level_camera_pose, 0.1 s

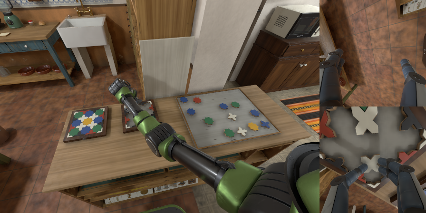R -172 655 584, -1 100 -1, -52 -2 -85, 23, tips 0 -20 145, 12 20 146, -12 20 146. L -507 850 -52, -44 90 4, 89 44 -9, 126, tips 0 75 145, 12 -74 147, -12 -74 146. Base. Head -12 47. Camera 1499, 0 73 68, 100 0 0
R457664396499600499448498415023t500500500i500500500m500500500 L373712237456590504589544491126t500500500i500500500m500500500 B500500500 E500500

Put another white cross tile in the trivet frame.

R457665396499600499448498415008t500510496i500492497m500492498 Li500500499
